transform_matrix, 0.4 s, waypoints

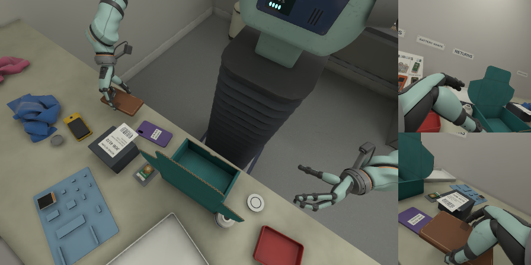R 398 -368 93, -5 43 -90, 99 11 0, 45, tips 13 1 105, 13 79 106, 5 38 53. L 363 230 174, 20 -92 -35, -95 -11 -28, 81, tips 13 10 103, 18 -89 104, 3 -89 105. Base. Camera 611 58 638, -42 -22 -88, -55 83 6
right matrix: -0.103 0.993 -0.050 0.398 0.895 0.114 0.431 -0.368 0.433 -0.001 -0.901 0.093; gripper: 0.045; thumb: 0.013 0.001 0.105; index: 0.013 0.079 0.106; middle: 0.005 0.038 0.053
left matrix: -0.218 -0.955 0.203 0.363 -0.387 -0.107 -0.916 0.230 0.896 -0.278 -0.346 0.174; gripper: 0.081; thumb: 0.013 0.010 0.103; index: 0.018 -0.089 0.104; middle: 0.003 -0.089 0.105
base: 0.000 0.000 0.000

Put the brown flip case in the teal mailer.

right matrix: -0.058 0.998 -0.035 0.408 0.898 0.068 0.436 -0.220 0.437 -0.006 -0.899 0.126; gripper: 0.030; thumb: 0.013 0.011 0.106; index: 0.013 0.069 0.107
left matrix: -0.218 -0.954 0.204 0.363 -0.386 -0.107 -0.916 0.231 0.896 -0.279 -0.345 0.174
